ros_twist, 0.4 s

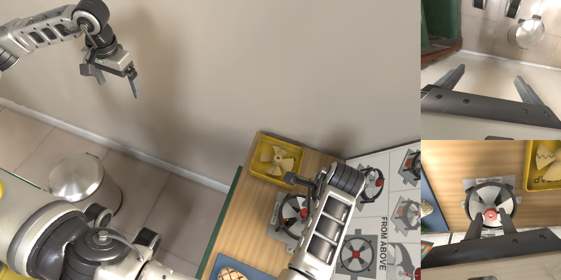R 366 -572 89, 0 0 -100, 98 18 0, 37. L 439 24 226, 0 0 -100, 0 100 0, 110. Base. Camera 73 -409 749, 50 20 -84, 41 -91 2

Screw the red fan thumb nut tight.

right_twist: {linear: {x: 0.000, y: 0.000, z: 0.000}, angular: {x: 0.00, y: 0.00, z: 2.06}}
right_gripper: {position: 0.037}
left_twist: {linear: {x: 0.000, y: 0.000, z: 0.000}, angular: {x: 0.00, y: 0.00, z: 0.00}}
left_gripper: {position: 0.110}
cmd_vel: {linear: {x: 0.000, y: 0.000}, angular: {z: 0.000}}
